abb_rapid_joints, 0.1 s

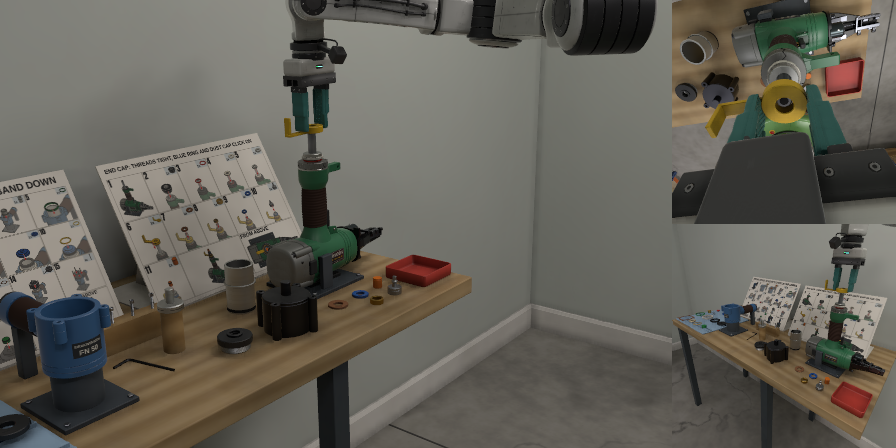R joints 31 86 -83 94 87 -97 50, 906 90 323, 0 0 -100, 23 -97 0, 43. Torso joints 487. Camera -342 912 555, 79 -55 -28, -58 -81 -3
MoveAbsJ [30.6,86.3,-83.0,94.2,87.1,-97.2,49.8], vmax, fine, tool0;
g_MoveTo 42.8;
Set_torso [486.6];

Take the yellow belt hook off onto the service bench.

MoveAbsJ [30.4,88.3,-82.8,93.8,89.2,-97.4,49.8], vmax, fine, tool0;
g_MoveTo 33.1;
Set_torso [484.2];
